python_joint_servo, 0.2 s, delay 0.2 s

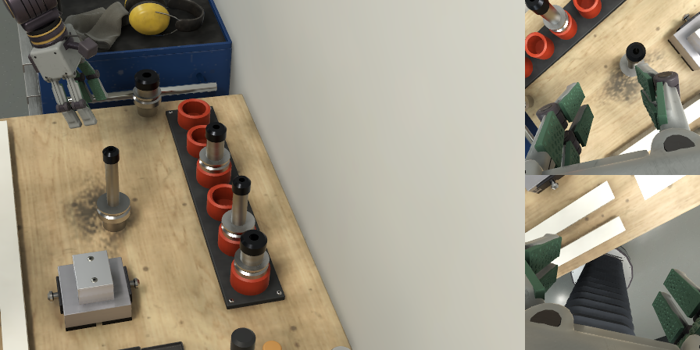R joints 99 17 -84 93 -81 98 -103, 505 50 243, 0 0 -100, 0 -100 0, 112. L joints 28 101 -16 126 88 -82 55, 474 455 248, 33 15 -93, 38 -92 -1, 64. Torso joints 383. Camera 1283 -491 1192, -32 68 -66, 87 49 8
right.servo_j([1.730, 0.300, -1.467, 1.624, -1.412, 1.712, -1.798])
right.gripper.move(0.112)
left.servo_j([0.495, 1.767, -0.276, 2.193, 1.530, -1.440, 0.960])
left.gripper.move(0.064)
torso.move(0.383)

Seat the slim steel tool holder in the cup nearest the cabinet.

right.servo_j([1.729, 0.300, -1.467, 1.626, -1.412, 1.711, -1.797])
left.servo_j([0.432, 1.509, -0.168, 2.263, 1.250, -1.625, 1.161])
